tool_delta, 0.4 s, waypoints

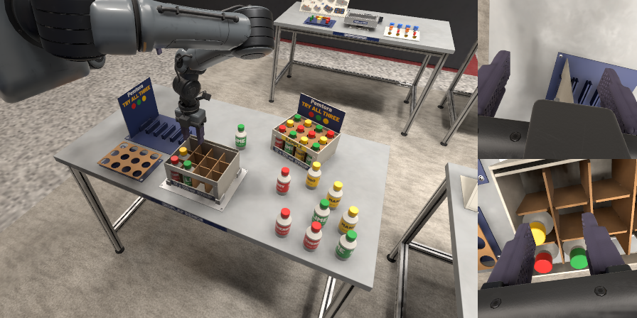R -159 656 808, 0 100 1, 91 0 -42, 50. L -409 541 1312, 4 100 5, 93 -2 -36, 94. Base. Camera 826, 1 68 73, 100 -1 0

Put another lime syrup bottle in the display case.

R634561501500500500500 L500500500 B500500500
